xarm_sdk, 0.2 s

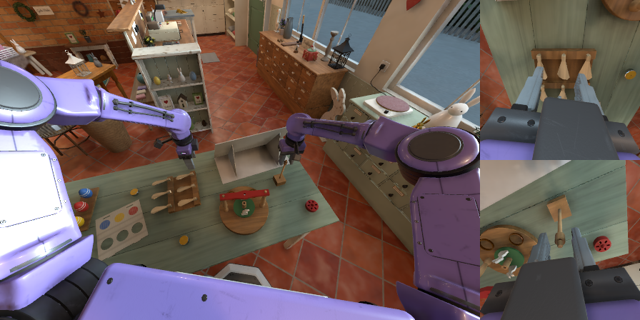R 598 -138 958, 0 0 -100, 23 -97 0, 36. L 519 272 990, 0 0 -100, -97 -24 0, 50. Base. Camera 126 10 1530, 62 8 -78, 13 -99 0
right.set_servo_cartesian([597.7, -138.5, 957.7, -179.8, 0.2, 13.2])
right.set_gripper_position(324)
left.set_servo_cartesian([519.2, 271.5, 989.8, -179.9, -0.1, -76.1])
left.set_gripper_position(456)
base.move(0.0, 0.0, 0.0)

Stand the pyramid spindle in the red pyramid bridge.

right.set_servo_cartesian([596.7, -138.3, 950.4, -179.8, 0.1, 13.2])
left.set_servo_cartesian([519.0, 271.4, 989.9, -179.9, -0.1, -76.1])
